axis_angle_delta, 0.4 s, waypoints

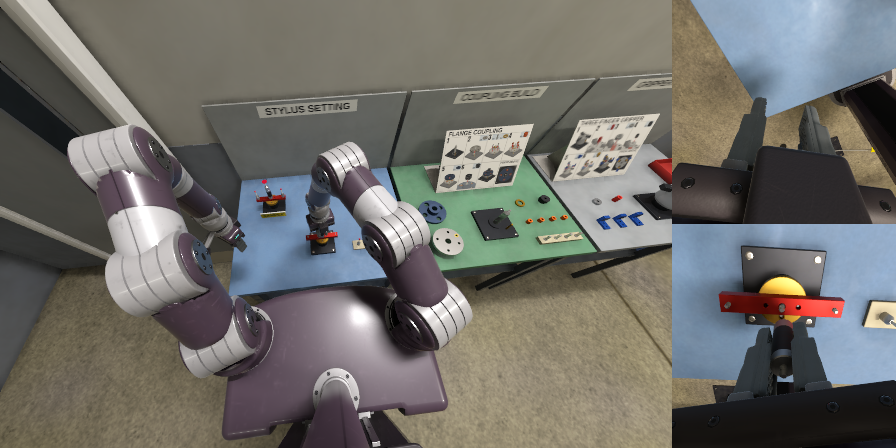R 438 5 992, 0 -1 -100, 25 -97 1, 19. L 373 298 1081, 1 0 -100, -56 -83 0, 34. Base. Camera 10 -5 1788, 50 -5 -86, -11 -99 0

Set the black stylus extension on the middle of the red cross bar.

right position: 1.4 0.3 -1.4; rotation: -0.07 0.13 -0.99 2.0; gripper: 0.0
left position: 0.0 0.0 0.0
base: 0.0 0.0 0.0
